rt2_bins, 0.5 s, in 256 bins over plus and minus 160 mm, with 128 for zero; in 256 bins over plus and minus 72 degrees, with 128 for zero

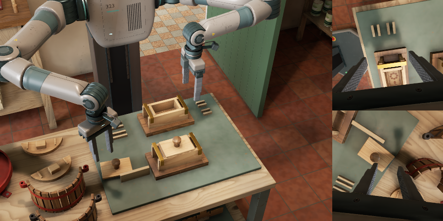R 669 -257 139, 0 0 -100, 39 -92 0, 50. L 469 165 149, 0 -1 -100, 100 -1 0, 105. Base. Camera 1673 -408 1247, -69 26 -68, 36 93 0

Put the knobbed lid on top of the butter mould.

0 123 153 107 128 128 128 155 111 212 145 129 128 128 45 128 128 128
